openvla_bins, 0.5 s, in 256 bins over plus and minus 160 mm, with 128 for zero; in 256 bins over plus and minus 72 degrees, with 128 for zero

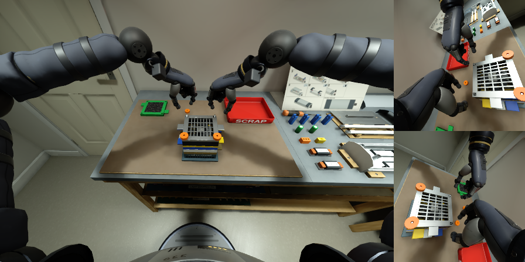R 79 -80 464, 0 66 75, -86 -38 34, 22, tips 15 21 124, 15 72 125, 6 43 74, -10 40 66, -22 38 59. L -44 -100 482, 0 66 75, -89 35 -31, 21, tips 15 -21 124, 15 -72 125, 6 -43 74, -10 -40 66, -22 -39 59. Base. Head 0 48. Camera 467, 0 -67 -74

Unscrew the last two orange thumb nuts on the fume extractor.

120 181 83 128 137 138 57 128 128 128 128 128 128 128 128 128 128 128 128 128 128 128 131 192 72 128 125 125 58 128 128 128 128 128 128 128 128 128 128 128 128 128 128 128 128 128 128 128 128
